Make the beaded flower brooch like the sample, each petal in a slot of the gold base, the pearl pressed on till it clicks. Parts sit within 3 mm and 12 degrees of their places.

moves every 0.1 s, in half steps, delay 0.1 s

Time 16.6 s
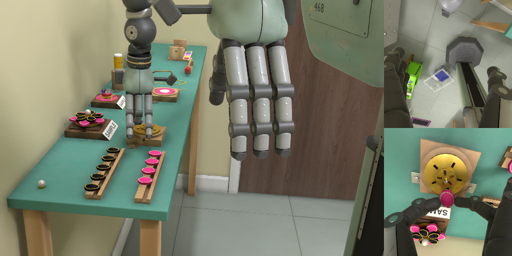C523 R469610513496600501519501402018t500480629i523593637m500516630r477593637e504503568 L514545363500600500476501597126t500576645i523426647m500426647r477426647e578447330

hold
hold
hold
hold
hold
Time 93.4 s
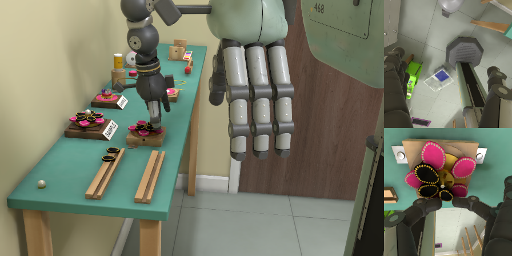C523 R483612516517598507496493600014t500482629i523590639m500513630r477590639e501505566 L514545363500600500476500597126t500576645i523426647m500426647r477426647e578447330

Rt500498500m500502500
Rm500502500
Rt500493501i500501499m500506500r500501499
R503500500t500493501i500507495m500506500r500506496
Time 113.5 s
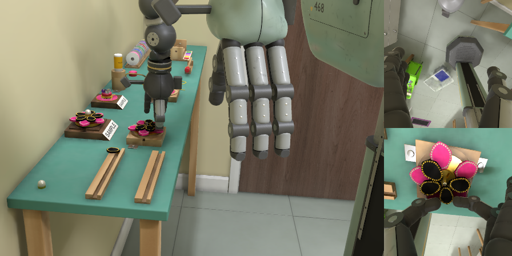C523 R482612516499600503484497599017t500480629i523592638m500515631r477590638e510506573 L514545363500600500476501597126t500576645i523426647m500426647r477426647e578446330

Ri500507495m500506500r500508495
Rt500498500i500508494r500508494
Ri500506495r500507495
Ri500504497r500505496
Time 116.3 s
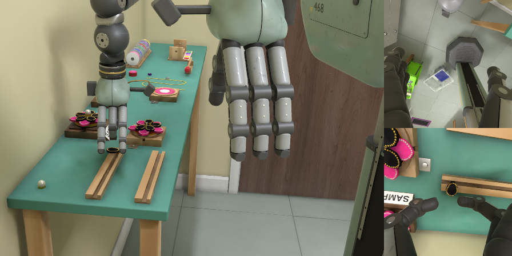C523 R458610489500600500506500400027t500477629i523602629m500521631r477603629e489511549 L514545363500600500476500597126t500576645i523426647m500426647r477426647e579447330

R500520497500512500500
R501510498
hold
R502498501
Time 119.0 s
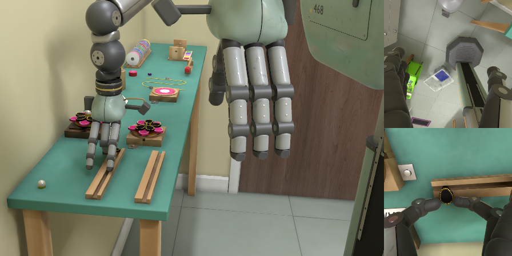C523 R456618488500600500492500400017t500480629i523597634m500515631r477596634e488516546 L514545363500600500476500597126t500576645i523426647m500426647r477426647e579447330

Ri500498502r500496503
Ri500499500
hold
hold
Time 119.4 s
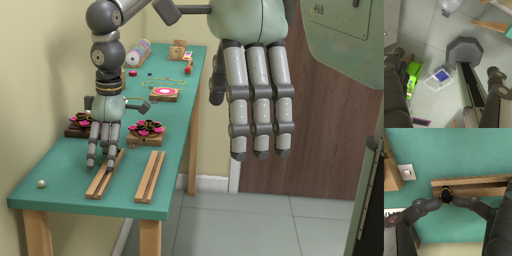C523 R456618488500600500492500400016t500481629i523595636m500515631r477591638e488516546 L514545363500600500476500597126t500576645i523426647m500426647r477426647e579447330

R502500504
Ri500502499m500496499
Rt500503499i500501499m500496498r500499501
Rr500498502
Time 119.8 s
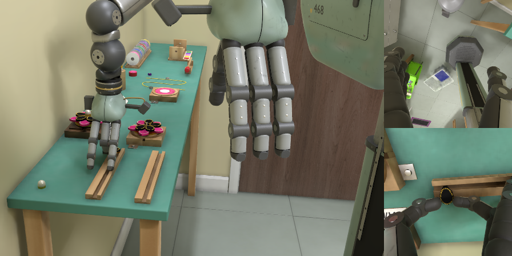C523 R456618488500600499492499400016t500481629i523594636m500515631r477591638e488516547 L514545363500600500476500597126t500576645i523426647m500426647r477426647e579447330

Rm500497499r500498501
R503498500r500499500
R502484501m500496498r500501499
R504466505t500503499m500495498r500499500
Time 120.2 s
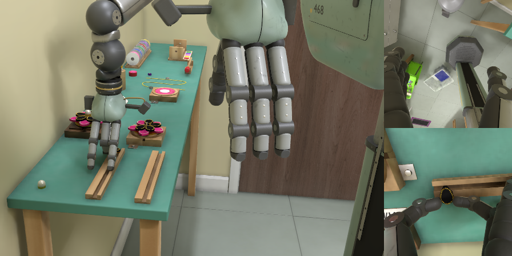C523 R456618488500600499492499400016t500481629i523594637m500515631r477588640e488516547 L514545363500600500476500597126t500576645i523426647m500426647r477426647e579447330

R510446520502508501500m500496498r500500501e510470520
R520434540500516503500i500504497r500501500e522452540 Le492492501
R531440564500524503500r500501499e536456561
R539460583500532503500t500502499r500505496e551468572 Le499504502
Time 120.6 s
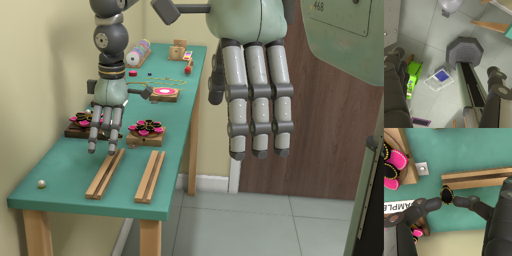C523 R458608492499600500487500401015t500482629i523591639m500515631r477591639e491509552 L514545363500600500476500597126t500576645i523426647m500426647r477426647e578446330

R540480586500534503500e556478568
R536496581502532501500e552490557
R531512564500526500500
R523524548500520500500
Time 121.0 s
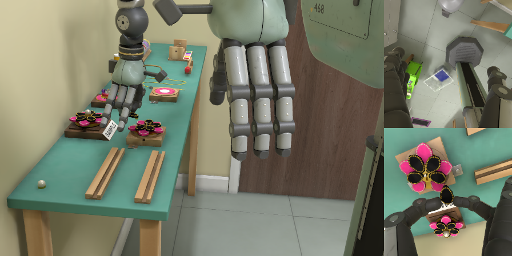C523 R466603510497600501464500407015t500482629i523592638m500515631r477591639e503504567 L514544363500600500476500597126t500576645i523426647m500426647r477426647e579446330

R514528528502510501500
R507522510502504501500
R503512500
hold
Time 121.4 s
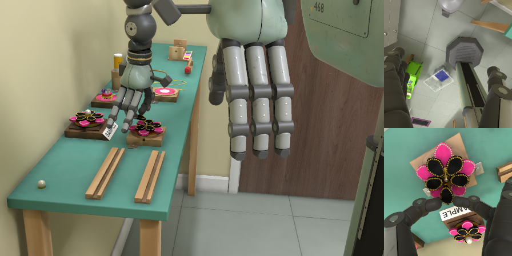C523 R469608517497600501455500411015t500482629i523592638m500515631r477592638e508506572 L514545363500600500476501597126t500576645i523426647m500426647r477426647e578446330

hold
hold
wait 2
R501496498
hold
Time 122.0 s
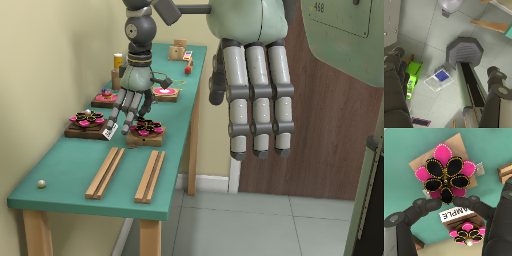C523 R469609517497600501455500411015t500482629i523592638m500515631r477592638e508507572 L514545363500600500476501597126t500576645i523426647m500426647r477426647e578446330

hold
hold
R500504500498500496500
R499508502496498492500
R500506500
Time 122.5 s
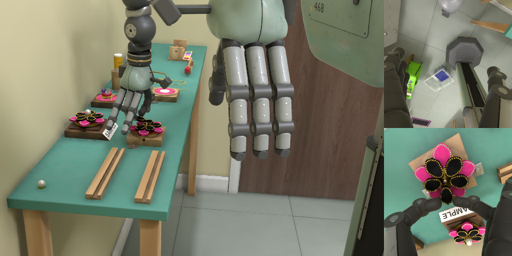C523 R469609517498600501455500411015t500482629i523592638m500515631r477592638e508507571 L514545363500600500476500597126t500576645i523426647m500426647r477426647e578446330

R501504498
R503502500500500500500
R503502500
R503504500498500499500
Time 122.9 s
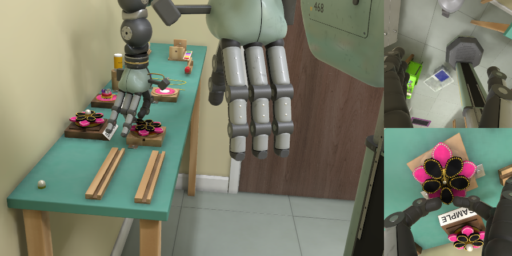C523 R469610517501600500456500410015t500482629i523592638m500515631r477592638e507507571 L514545363500600500476501597126t500576645i523426647m500426647r477426647e578446330

R503504500498500496500
R502506501498500493500
R500506500498500493500
R501502498498500496500
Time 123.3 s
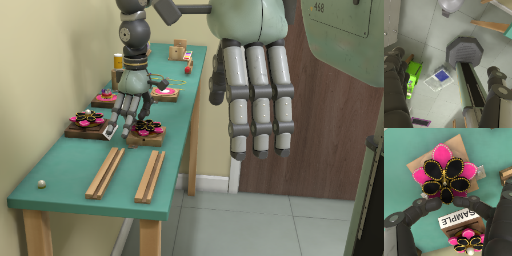C523 R469612517504600498456500410015t500482629i523592638m500515631r477592638e506508570 L514545363500600500476500597126t500576645i523426647m500426647r477426647e578446330

hold
hold
Rm500497499r500503497
Rt500501500i500501499m500499500r500501499
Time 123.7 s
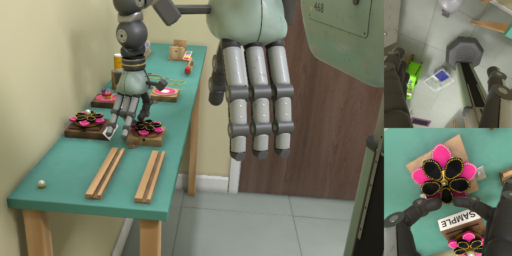C523 R469612517506600497456500410015t500481629i523592638m500515631r477592638e506508570 L514545363500600500476501597126t500576645i523426647m500426647r477426647e578446330

Rt500499500i500501500m500501500r500501500
hold
Rt500498500i500501499m500501500
Rt500497500i500505497m500504500r500505496
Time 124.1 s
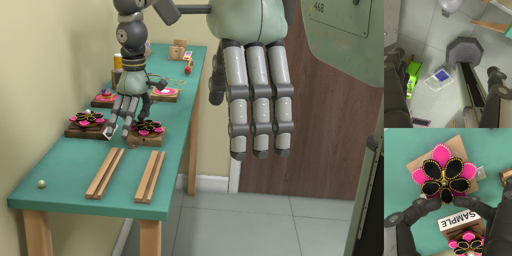C523 R469612517506600497456500410016t500481629i523592638m500515631r477591639e506508570 L514545363500600500476500597126t500576645i523426647m500426647r477426647e578446330

Rt500495500i500507494m500506500r500508494
Rt500497500i500507494r500508493
Ri500504497r500507495
Ri500506495r500503497
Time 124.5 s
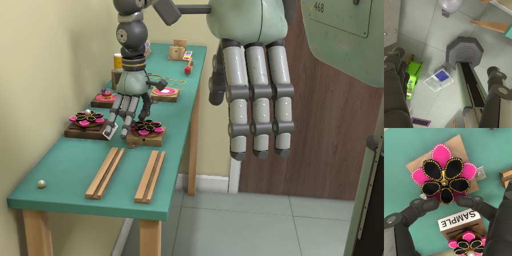C523 R469612517506600498456500410025t500477629i523596635m500520631r477599633e506508570 L514545363500600500476501597126t500576645i523426647m500426647r477426647e578446330

Ri500507494
Ri500504496r500502498
Ri500502498
Rr500501499
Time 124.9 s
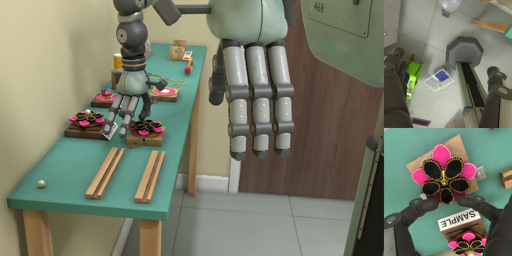C523 R469612517506600498456500410027t500477629i523602630m500521631r477601630e506508570 L514545363500600500476501597126t500576645i523426647m500426647r477426647e578446330

R503496500
R501482498
R496468489500498500500
R481458465500494503500
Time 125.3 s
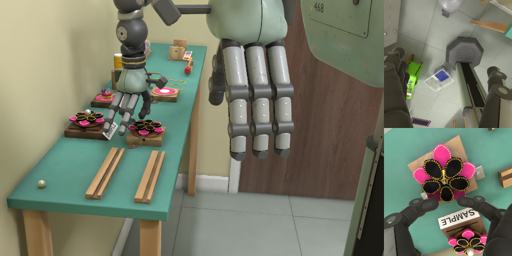C523 R469610517506600497456500410027t500477629i523602629m500521631r477602629e506507570 L514545363500600500476501597126t500576645i523426647m500426647r477426647e578446330

R466454439502490504500
R455464420504488505500
R450474411502488507500e437474421
R449482408502486507500e439468412
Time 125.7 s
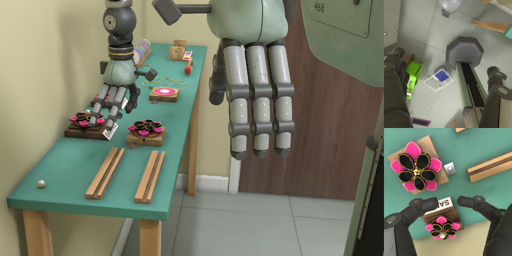C523 R460602503503600499463500407027t500477629i523602629m500521631r477602629e498505562 L514545363500600499476501597126t500576645i523426647m500426647r477426647e578446330

R449486408502486507500e444474409
R449492408502486507500
R449496408501486508500
R450502411501484508500
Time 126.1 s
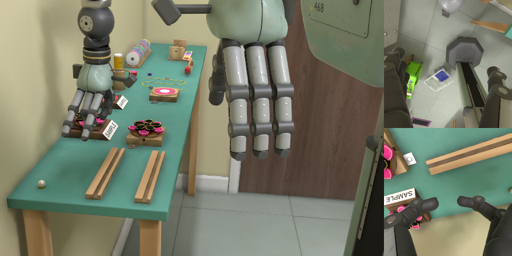C523 R449600483498600501473500404027t500477629i523602629m500521631r477602629e486499543 L514545363500600500476501597126t500576645i523426647m500426647r477426647e579446330

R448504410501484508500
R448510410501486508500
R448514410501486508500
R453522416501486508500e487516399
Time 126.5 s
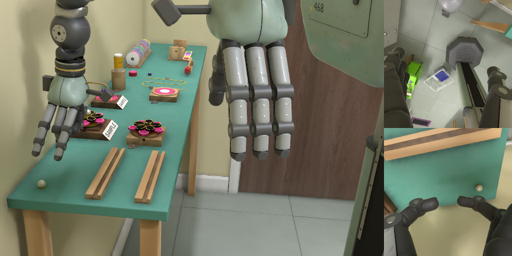C523 R437602463492600502483500401027t500477629i523602629m500521631r477602629e479501522 L514545363500600500476501597126t500576645i523426647m500426647r477426647e579446330

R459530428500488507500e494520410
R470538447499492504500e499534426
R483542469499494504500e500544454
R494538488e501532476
